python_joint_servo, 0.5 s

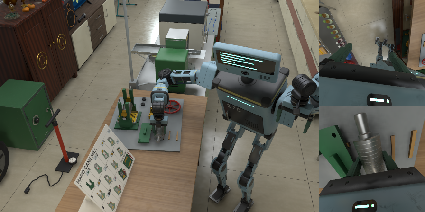R joints 47 74 -32 118 72 -89 2, 389 -414 44, 0 -1 -100, -56 83 -1, 59. L joints 21 130 42 102 -41 107 -142, 348 333 494, 0 0 -100, 0 -100 0, 110. Torso joints 410. Base. Camera 1457 558 1390, -58 -53 -62, -65 76 -3
right.servo_j([0.815, 1.294, -0.550, 2.068, 1.252, -1.547, 0.029])
right.gripper.move(0.059)
left.servo_j([0.361, 2.275, 0.737, 1.777, -0.718, 1.868, -2.487])
left.gripper.move(0.110)
torso.move(0.410)
base.move(0.000, 0.000, 0.000)

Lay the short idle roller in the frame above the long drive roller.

right.servo_j([0.898, 1.492, -0.426, 2.130, 1.377, -1.622, -0.012])
right.gripper.move(0.045)
left.servo_j([0.362, 2.273, 0.736, 1.779, -0.719, 1.869, -2.486])
